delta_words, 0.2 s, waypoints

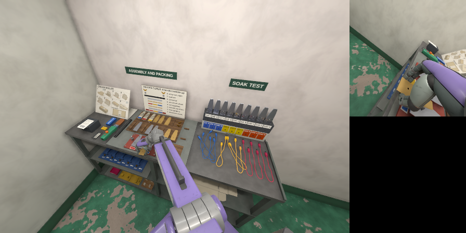R -240 768 541, -8 99 -7, -96 -6 26, 39, tips 15 21 121, 24 75 123, 7 75 123, -8 30 73, -18 32 66. Base. Camera 1616, 0 62 78, 100 0 0

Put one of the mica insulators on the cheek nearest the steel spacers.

R left 4 down 3 away 4 tipaway 1 close 15t500502500i500499500m500498500r500500499l500500501 B500500500
